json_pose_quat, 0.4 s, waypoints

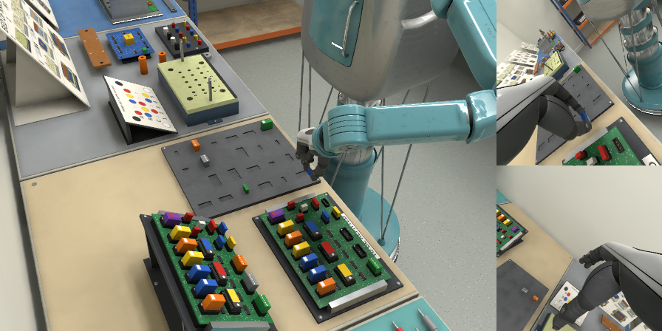R 467 70 393, 0 0 -100, 100 0 0, 96, tips 15 -12 123, 21 106 124, 4 106 125. L 355 306 76, 0 -2 -100, -2 100 -2, 5, tips 15 -32 124, 16 -61 125, 7 -44 66. Base. Camera 807 944 780, -32 -67 -67, -91 42 1
{"right": {"position": [0.467, 0.070, 0.393], "rotation": [0.000, -0.707, -0.707, 0.000], "gripper": 0.096, "thumb": [0.015, -0.012, 0.123], "index": [0.021, 0.106, 0.124], "middle": [0.004, 0.106, 0.125]}, "left": {"position": [0.355, 0.306, 0.076], "rotation": [0.000, -0.012, 1.000, -0.011], "gripper": 0.005, "thumb": [0.015, -0.032, 0.124], "index": [0.016, -0.061, 0.125], "middle": [0.007, -0.044, 0.066]}, "base": [0.000, 0.000, 0.000]}

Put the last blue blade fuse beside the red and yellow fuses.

{"left": {"position": [0.340, 0.353, 0.050], "rotation": [0.000, -0.019, 1.000, -0.015], "gripper": 0.000, "thumb": [0.016, -0.043, 0.120], "index": [0.017, -0.049, 0.121], "middle": [0.007, -0.045, 0.063]}}
